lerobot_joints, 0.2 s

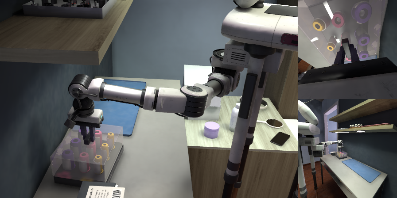R joints -93 97 86 70 76 97 93, 587 490 915, 5 -15 -99, 95 30 0, 18. Torso joints 571. Base. Camera -20 1201 1555, 41 -79 -46, -88 -47 3
{"j1.pos": -92.7, "j2.pos": 96.6, "j3.pos": 86.0, "j4.pos": 70.4, "j5.pos": 76.0, "j6.pos": 96.7, "j7.pos": 93.3, "grip.pos": 16, "t1.pos": 570.9, "forward.pos": 0.0, "left.pos": 0.0, "turn_left.pos": 0.0}

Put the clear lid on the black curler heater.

{"j1.pos": -92.8, "j2.pos": 96.3, "j3.pos": 86.1, "j4.pos": 70.6, "j5.pos": 76.2, "j6.pos": 96.3, "j7.pos": 93.3, "grip.pos": 27, "t1.pos": 570.7, "forward.pos": -0.2, "left.pos": 0.2, "turn_left.pos": 0.0}
